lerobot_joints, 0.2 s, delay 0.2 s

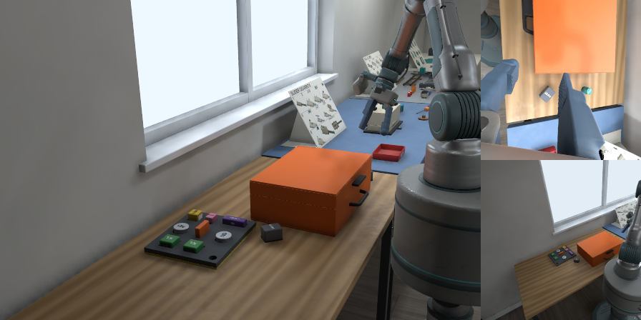R joints 52 31 108 32 57 22, 414 -306 229, 24 41 -88, 97 -14 20, 68. Torso joints 251. Base. Camera -247 1276 685, 58 -75 -32, -80 -60 -3
{"j1.pos": 51.6, "j2.pos": 30.9, "j3.pos": 108.0, "j4.pos": 32.3, "j5.pos": 56.7, "j6.pos": 22.4, "grip.pos": 76, "t1.pos": 251.5, "forward.pos": 0.0, "left.pos": 0.0, "turn_left.pos": 0.0}

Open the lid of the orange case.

{"j1.pos": 53.9, "j2.pos": 26.8, "j3.pos": 119.5, "j4.pos": 42.5, "j5.pos": 61.2, "j6.pos": -0.6, "grip.pos": 76, "t1.pos": 251.4, "forward.pos": 0.0, "left.pos": 0.2, "turn_left.pos": 0.0}
